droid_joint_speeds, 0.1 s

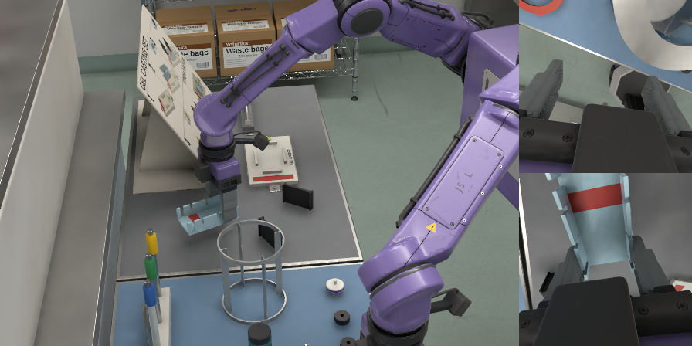R joints 126 -9 -17 85 42 -53 -20, 564 -296 67, 0 -1 -100, 18 -98 1, 57. L joints 147 -2 -24 91 36 -71 -9, 522 388 225, 0 0 -100, 0 -100 0, 94. Torso joints 691. Base. Camera 851 1001 1046, -23 -79 -56, -95 30 -4

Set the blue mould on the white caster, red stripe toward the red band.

[0.29, 0.48, -0.11, 0.43, -0.37, 0.21, -1.41, 0.48, -0.02, 0.01, 0.00, -0.02, 0.00, 0.00, 0.00, 0.00, 0.003, 0.000, 0.000, 0.00]
